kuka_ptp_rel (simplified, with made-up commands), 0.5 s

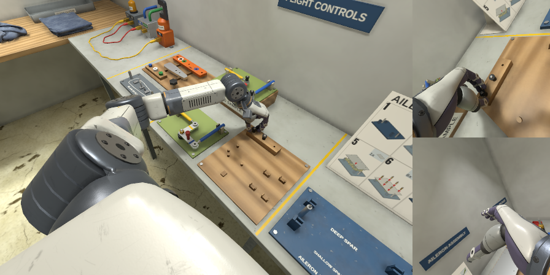R joints 32 53 23 137 28 -89 92, 478 -427 529, 94 20 -26, 29 -89 36, 96, tips 15 -12 123, 21 106 124, 4 106 125, -13 107 122, -28 104 102. L joints 33 55 -37 92 67 -56 -9, 582 326 44, 0 0 -100, -87 50 0, 21, tips 15 -29 125, 24 -65 126, 6 -65 126, -10 -41 66, -22 -39 59. Torso joints 767. Base. Head 49 50. Camera 101 58 606, 42 49 -77, 76 -65 0

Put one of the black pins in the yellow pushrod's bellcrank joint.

R: PTP_REL {A1 0.08, A2 0.03, A3 -0.19, A4 -0.04, A5 -0.08, A6 0.01, A7 0.07}
L: PTP_REL {A1 -0.10, A2 -0.27, A3 -0.12, A4 -0.60, A5 0.01, A6 0.35, A7 -0.44}
L: GRIP(0.0)
L: SET_thumb({thumb_x 0.2, thumb_y -9.4, thumb_z -0.9})
L: SET_index({index_x 0.2, index_y 10.9, index_z -0.7})
L: SET_middle({middle_x 0.0, middle_y 10.0, middle_z -0.8})
